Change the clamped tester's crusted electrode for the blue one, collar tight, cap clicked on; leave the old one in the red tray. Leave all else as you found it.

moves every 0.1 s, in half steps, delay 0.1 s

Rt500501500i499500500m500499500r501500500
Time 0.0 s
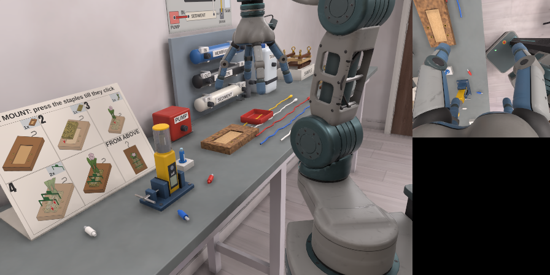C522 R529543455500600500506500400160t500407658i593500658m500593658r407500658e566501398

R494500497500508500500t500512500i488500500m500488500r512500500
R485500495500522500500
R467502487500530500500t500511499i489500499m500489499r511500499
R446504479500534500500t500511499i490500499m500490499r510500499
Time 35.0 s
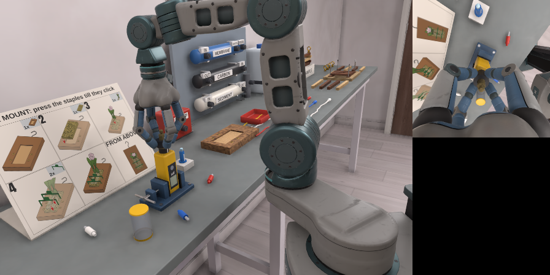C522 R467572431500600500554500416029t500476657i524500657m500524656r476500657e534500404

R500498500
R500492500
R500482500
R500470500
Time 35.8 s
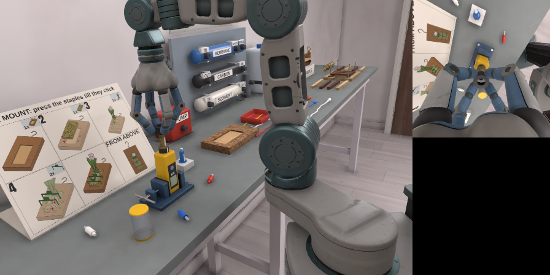C522 R467561432500600500548500412029t500476656i523500657m500524656r476500657e534500404

R531486528500536500500t500508497i484499492m500486494r517499492
R548510543500536500500i483499491m500485493r518499491
R558528555499536499500t500506498i486499494m500488495r515499493
R563540556499536499500t500504498i489499495m501491496r512499494
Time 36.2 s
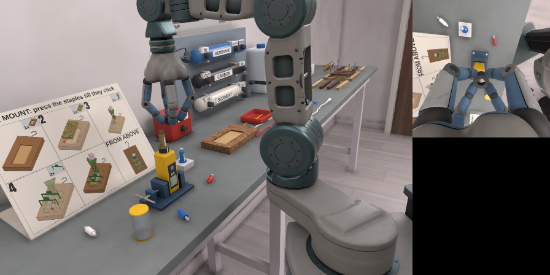C522 R475559439500600500523500403028t500476656i523500657m500523656r477500657e537500404

R563546556500536500500i489499495r512499494
R563546556501536501500t500506498i487499494m501489496r514499494
R563548556501536499500t500507497i485499492m501487494r516499492
R560552554501536499500t500508497i483499492m501486494r518499492
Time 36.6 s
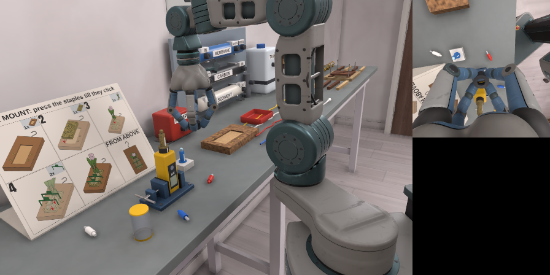C522 R489569451500600499496499400028t500476656i523500657m500524656r477500657e544500406

R557558551501536499500i483499492m501486493r518499492
R555564548500536500500i483499492r518499491
R549570545500534500500i483499492m501486493r518499491
R539576537503534500500
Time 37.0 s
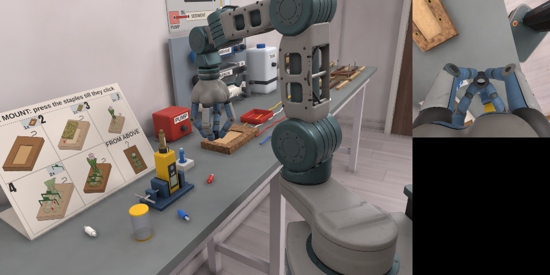C522 R499580461500600499473499404028t500476656i523500656m500523656r477500657e546500409

R531582528503536500500
R521580516501536499500
R511572509501534499500
R503556503501520501500
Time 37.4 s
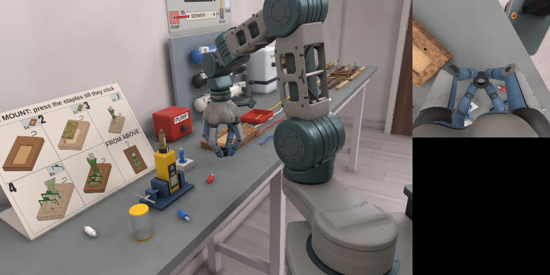C522 R507599467501600499446499416028t500476656i523500656m500523656r477500657e544501415

R500538500501506501500
R500522500
R499512499t500506498i486499494m501489495r515499493
R499506499t500504498i489499495m501492496r512499494
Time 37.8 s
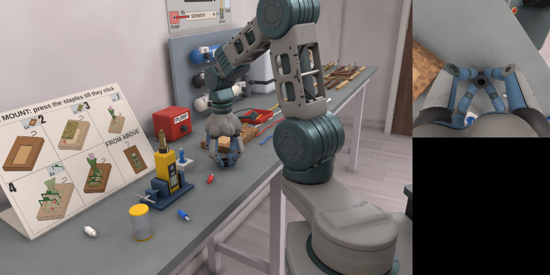C522 R507607468500600499441500419028t500476656i523500656m500523656r477500657e542502418

Ri488499495m501492496r512499494
Ri488499494m501491496r512499494
Ri488499495m501491497r512499495
R500498500500502500500t500504499i491499496m501493497r509499496
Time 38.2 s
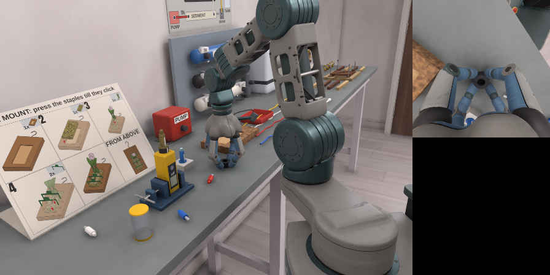C522 R507607468500600500441500419029t500476656i523500657m500524656r476500656e541502419

R500500500500504500500t500501500i497500499m500498499r503500499
R500500500500506500500t500499500i501500500m500501500r499500500
R500496500500506500500t500497500i503500500m500503500r497500500
R500492500t500495500i505500500m500505500r495500500
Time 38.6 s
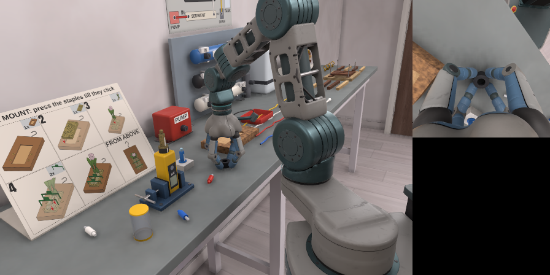C522 R507607468500600500439500421032t500475657i525500657m500525657r475500657e541502419

R500482500
R500470500500502500500t500497500i504500500r496500500
R499448499500516500500t500498500i503500500m500503500r497500500
R496430496500530500500t500498501i503500501m500502501
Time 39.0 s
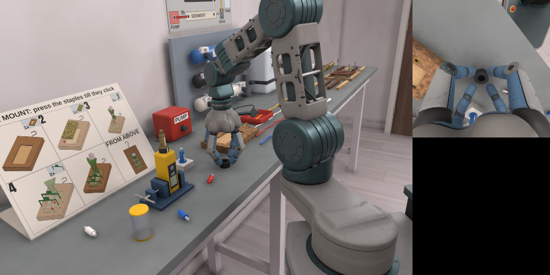C522 R507604468500600500438500422040t500470657i529500657m500529656r471500657e543502417

R488418490500536500500t500498501m500502501r498500501
R480414481499538499500t500503501i496500501m500497501r504500501
R467416470499540499500t500505500i495500500m500496500
R455424460499540499500t500505500i494500500m500495500r505500500
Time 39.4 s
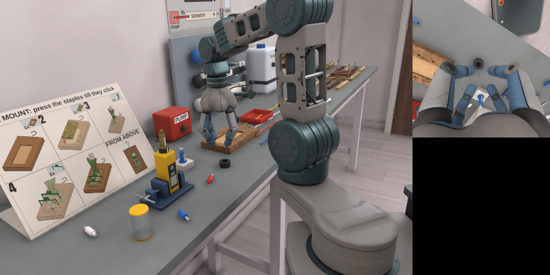C522 R504585465500600500418500442041t500470658i530500658m500530657r470500658e545500409

R445436452499538499500t500502499i496500499m500497499r504500499
R439446445499538499500t500505498i491500497m500492497r508500497
R436454442499538501500t500502499i496500498m500497499r504500498
R435456441499538501500t500505499i493500497m500493498r507500497
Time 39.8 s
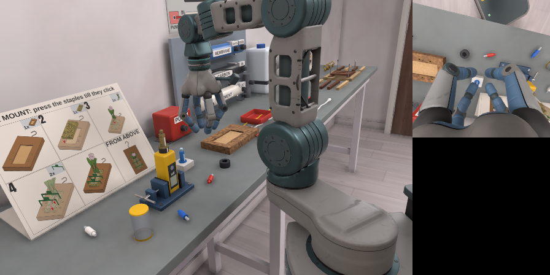C522 R494573456500600500406500465032t500474657i524500657m500525656r476500657e541500402

R435456441500538500500t500507498i490500496m500490496r511500496
R435458441499538499500t500507497i489500495m500489495r511500495e471500486
R435462441499538499500t500495502i508500503m500506503r492500503
R439468445500538500500
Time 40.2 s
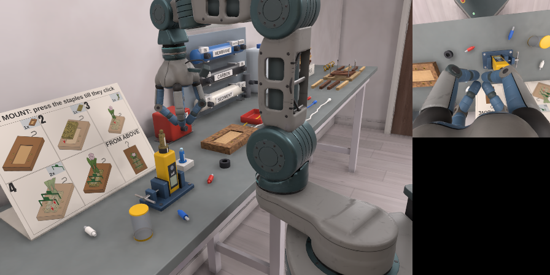C522 R480563443500600500400500493014t500482654i514500653m500515653r486500653e536500397

R445484452500538500500r489500505
R458504463499538501500t500502501i501500502m500501502r500500502
R477530481499538501500t500503499i497500499m500497499r503500499
R493548493499534501500t500503500i497500500m500498500r503500500
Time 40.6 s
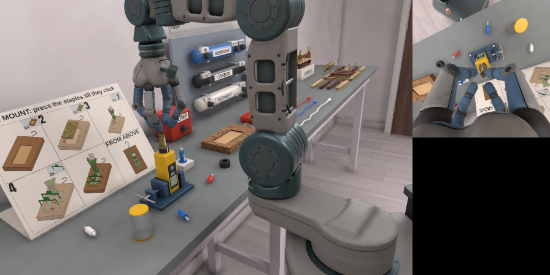C522 R468560432500600500403500525028t500477657i523500657m500523657r477500657e529500394

R500548497500522500500t500503499i496500498m500495498r505500498
R500536500t500503501i497500501m500497501r503500501
R500522500t500504501m500497501r503500501
R501512501t500504500i498500501m500497501r503500501
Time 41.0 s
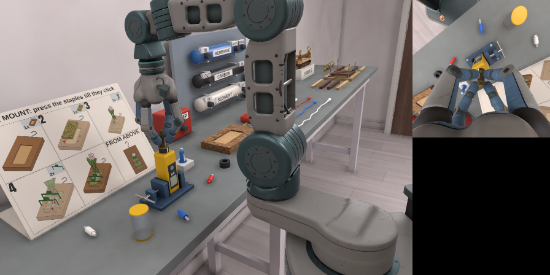C522 R467569431500600500407500538020t500480657i519500657m500519657r481500657e528500393

Rt500505500i496500500m500495500r504500500
Rt500505500i495500500m500495500r505500500
Rt500500499m500499500r505500500
Rt500502499i498500499m500497499r503500499
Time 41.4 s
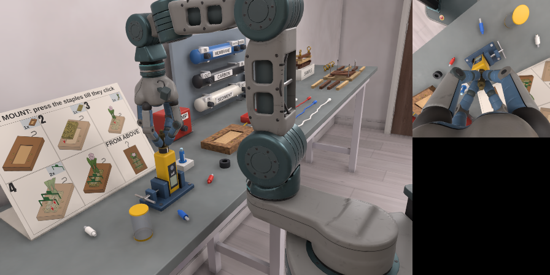C522 R467570432500600500407500537013t500484658i517500658m500516658r484500658e528500393

R500500500t500506497i493500496m500491495r508500495
R500494500t500510495i487500492m500485492r513500492
R500486500t500511495i485500492m500484491r515500492
R500470500t500510495r514500492
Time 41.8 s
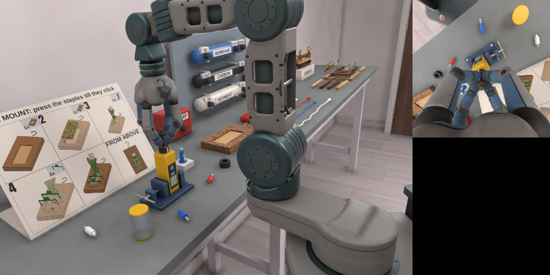C522 R467569432500600500407500537011t500486657i515500657m500515657r485500657e528500393

R500460500
R500460500
R500468500
R500482500
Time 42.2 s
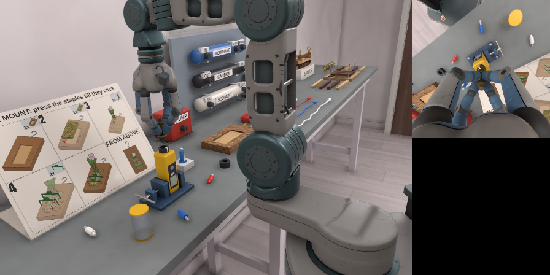C522 R467562432500600500407500537010t500486657i515500657m500515657r486500657e528500393

hold
hold
hold
B500500502
B500500510
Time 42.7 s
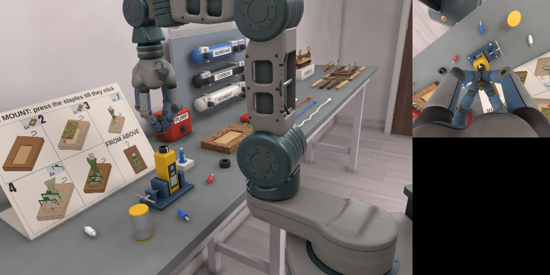C522 R467560432500600500407500537010t500486657i515500657m500515657r486500657e528500393

B500500521
R499500499 B500500532
B500500541
R499500499 B500500549
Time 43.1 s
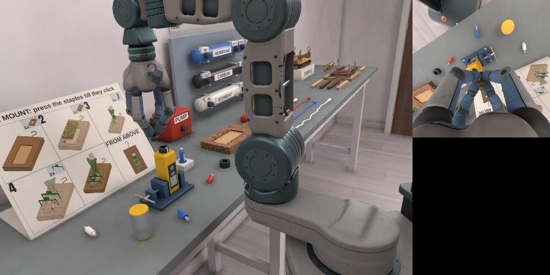C522 R463560423500600500405500530010t500486657i515500657m500515657r486500657e526500390

R500500497 B500500557
B500500563
B500500569
R499500499 B500500573
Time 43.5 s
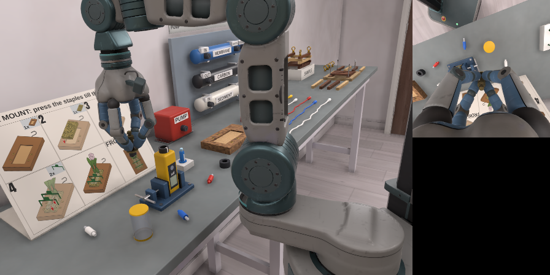C522 R454560402500600500401500513010t500486657i515500657m500515657r486500657e523500381

B500500577
B500500578
B500500578
B500500577
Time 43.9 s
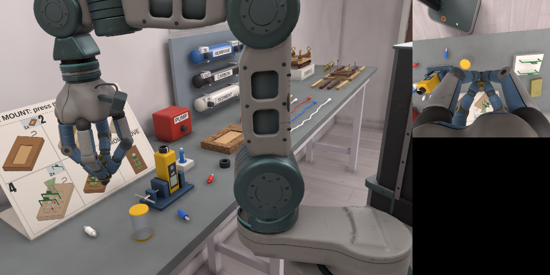C522 R449561372500600500401500489010t500486657i515500657m500515657r486500657e521500368

B500500574
B500500569
B500500564
B500500557
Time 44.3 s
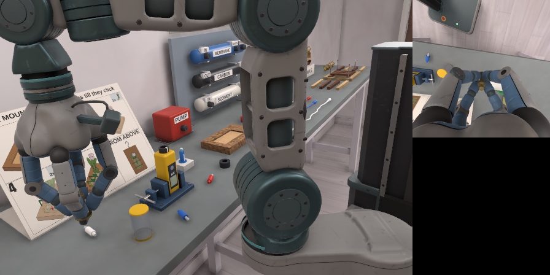C522 R451561343500600500406500467010t500486657i515500657m500515657r486500657e522500356

B500500549
B500500540
R500498503 B500500531
B500500520
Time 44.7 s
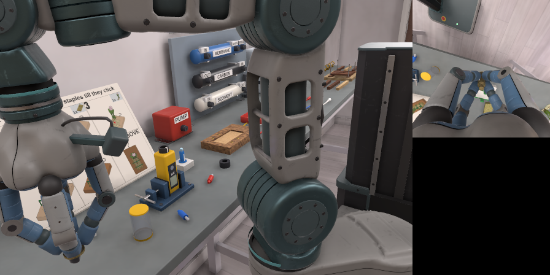C522 R455561326500600500411500454010t500486657i515500657m500515657r486500657e524500347

R500500503 B500500510
B496500502
R499500501 B486500500
B473500499
